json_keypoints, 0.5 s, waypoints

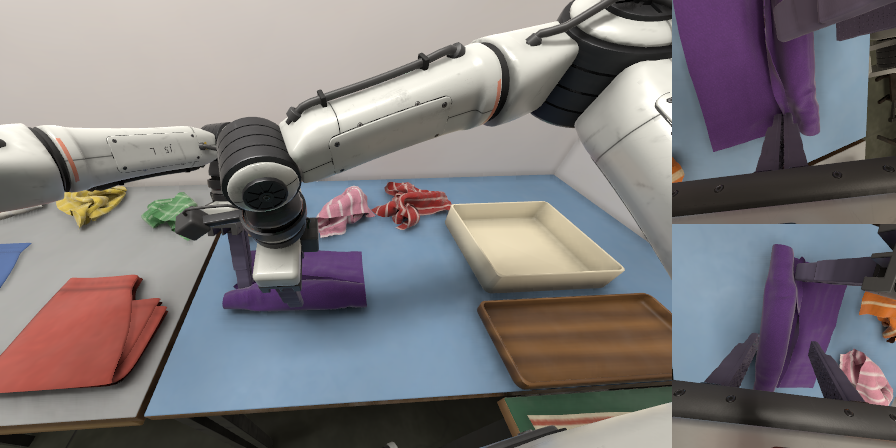R 413 -21 76, 26 -5 -97, 94 -20 26, 76. L 470 77 23, -41 8 -91, -89 18 41, 2. Base. Head -15 42. Camera 151 -22 427, 72 -19 -67, -26 -97 0
{"right": {"points": [382.7, -14.4, 192.2, 368.0, -11.1, 63.8, 458.8, -30.3, 88.9]}, "left": {"points": [518.3, 67.6, 132.0, 459.7, 79.5, 27.3, 479.5, 75.4, 18.1]}, "base": [0.0, 0.0, 0.000], "head": [-0.263, 0.732]}

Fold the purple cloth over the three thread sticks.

{"right": {"points": [388.4, -20.5, 187.9, 368.0, -15.5, 61.3, 455.4, -34.4, 79.3]}, "left": {"points": [518.6, 67.8, 131.7, 459.2, 79.8, 27.4, 480.3, 75.4, 17.6]}, "head": [-0.264, 0.732]}
